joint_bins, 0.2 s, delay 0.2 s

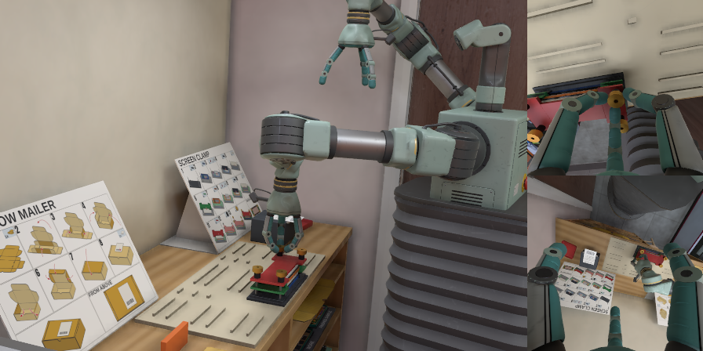R joints 131 9 -80 78 -108 145 113, 381 1 512, 0 0 -100, 0 100 0, 142, tips 0 -82 147, 71 41 147, -71 41 147. L joints 97 45 -111 115 -119 87 -13, 448 220 88, 1 1 -100, 54 -84 0, 23, tips 0 22 147, 12 -13 146, -16 -9 145. Torso joints 412. Base. Camera -282 1517 577, 51 -84 -20, -85 -53 6

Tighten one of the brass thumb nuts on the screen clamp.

130 128 127 126 128 129 126 255 128 128 128 128 128 128 128 128 128 131 130 134 133 129 137 191 61 128 129 128 130 128 128 128 128 128 126 128 128 128
